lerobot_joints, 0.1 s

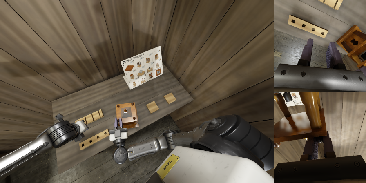R joints 1 0 -62 108 -89 -95 -108, 355 -15 1066, 84 -54 -3, 54 84 0, 15. L joints 100 39 -123 124 68 -63 90, 441 166 1093, 21 0 -98, -1 -100 0, 32. Torso joints 516. Base. Head -40 63. Camera 208 -41 1645, 35 -29 -89, -65 -76 0
{"right_j1.pos": 0.9, "right_j2.pos": -0.3, "right_j3.pos": -62.1, "right_j4.pos": 107.6, "right_j5.pos": -89.1, "right_j6.pos": -95.1, "right_j7.pos": -108.2, "right_grip.pos": 16, "left_j1.pos": 100.3, "left_j2.pos": 39.2, "left_j3.pos": -123.3, "left_j4.pos": 123.8, "left_j5.pos": 68.0, "left_j6.pos": -62.7, "left_j7.pos": 89.7, "left_grip.pos": 34, "t1.pos": 515.5, "forward.pos": 0.0, "left.pos": 0.0, "turn_left.pos": 0.0, "pan.pos": -40.2, "tilt.pos": 62.9}

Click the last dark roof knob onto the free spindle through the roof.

{"right_j1.pos": 0.8, "right_j2.pos": -0.2, "right_j3.pos": -62.1, "right_j4.pos": 107.2, "right_j5.pos": -89.1, "right_j6.pos": -95.1, "right_j7.pos": -107.7, "right_grip.pos": 0, "left_j1.pos": 100.3, "left_j2.pos": 39.2, "left_j3.pos": -123.3, "left_j4.pos": 123.8, "left_j5.pos": 68.0, "left_j6.pos": -62.7, "left_j7.pos": 89.7, "left_grip.pos": 34, "t1.pos": 515.5, "forward.pos": 0.0, "left.pos": -0.1, "turn_left.pos": 0.0, "pan.pos": -40.1, "tilt.pos": 62.9}
